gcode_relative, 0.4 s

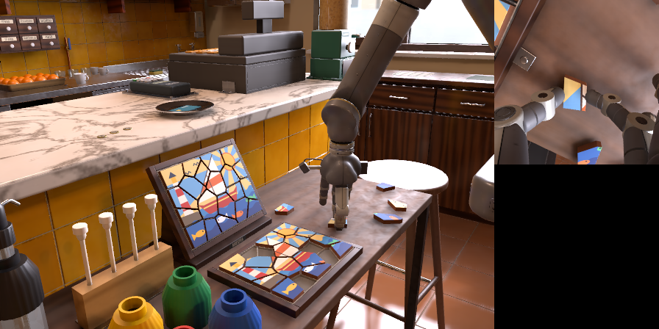R 459 139 23, 0 1 -100, 58 -82 0, 27, tips 0 -28 175, 30 104 172, 0 22 177, -30 104 172. Base. Camera -15 1039 517, 62 -71 -33, -76 -65 -3

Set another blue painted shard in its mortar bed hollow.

G91 G1 X-0.4 Y-0.3 Z9.8 A0.0 B0.0 C0.0 S11.7
M100 (thumb) 0.0 1.9 -0.5
M100 (index) 0.0 -4.3 1.8
M100 (ring) 0.0 -1.6 0.8
